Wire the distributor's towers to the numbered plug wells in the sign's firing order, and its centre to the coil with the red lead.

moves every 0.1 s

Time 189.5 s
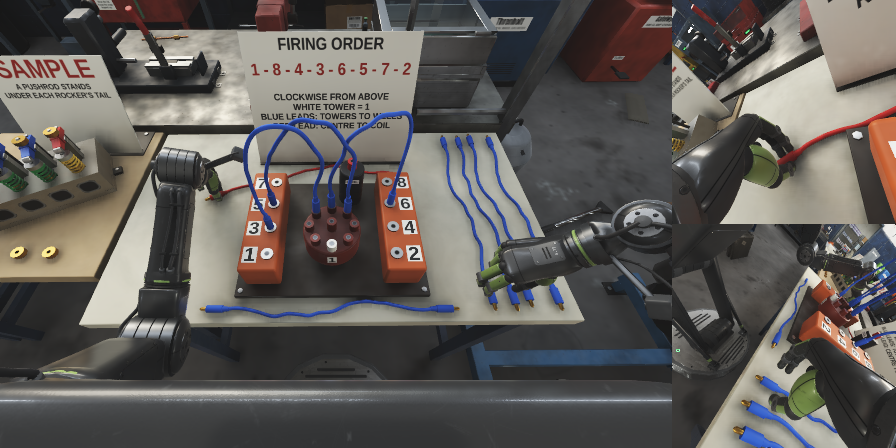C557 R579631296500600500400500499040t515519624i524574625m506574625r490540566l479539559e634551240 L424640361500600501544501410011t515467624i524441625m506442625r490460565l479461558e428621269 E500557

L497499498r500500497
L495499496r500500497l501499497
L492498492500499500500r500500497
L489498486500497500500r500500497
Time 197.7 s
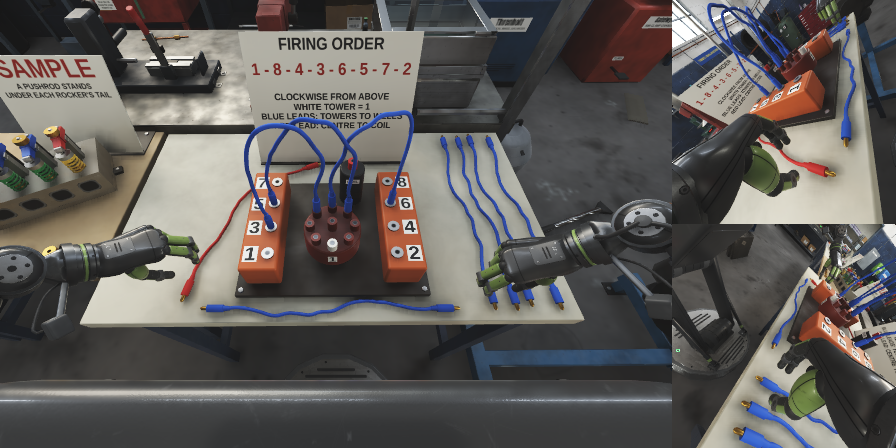C557 R579631296500600500400500499040t515519624i524574625m506574625r490540566l479539559e635551240 L423630307519596518419526448040t515481624i524426625m507425625r490459565l479461559e374578216 E500557

L501496495501518505500
L501497495500517505500
L501497495499517506500e491485520
L501497495499518506500e491483522
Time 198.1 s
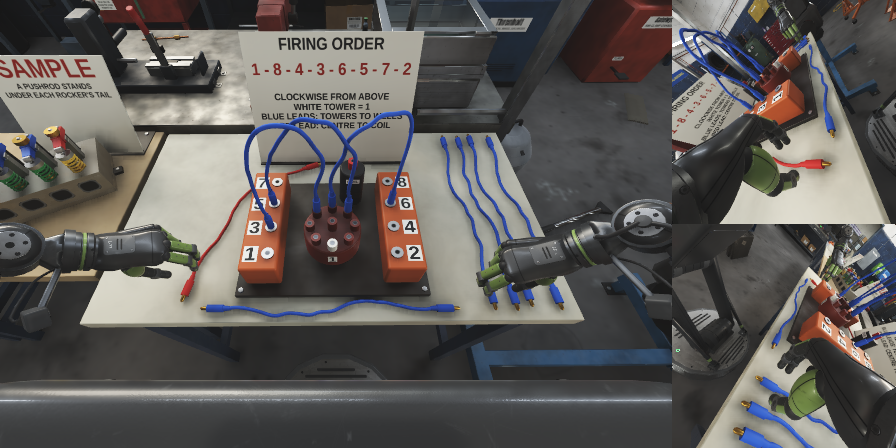C557 R579631296500600500400500499040t515519624i524574625m506574625r490540566l479539559e635551240 L423629305515598514406519472040t515481624i524426625m507425625r490459565l479461559e371574223 E500557

L501497495498518506500e491481523
L501498495498517506500e492478525
L501499496498515506500e493475525
L501499497498513505500e495477523
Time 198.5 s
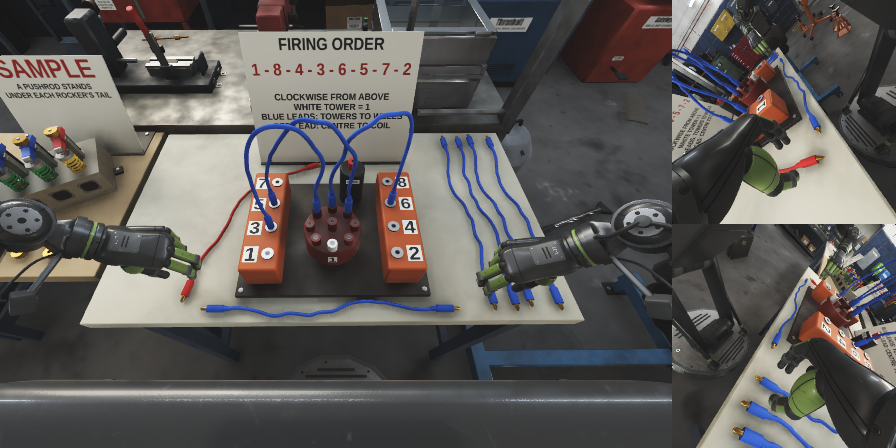C557 R579631296500600500400500499040t515519624i524574625m506574625r490540566l479539559e635551240 L423629303509599508401510495040t515481624i524426625m507425625r490459565l479461559e368565234 E500557

L500500496497512504500
L499500496497512505500
L500501497497512505500
L501504497497511504500
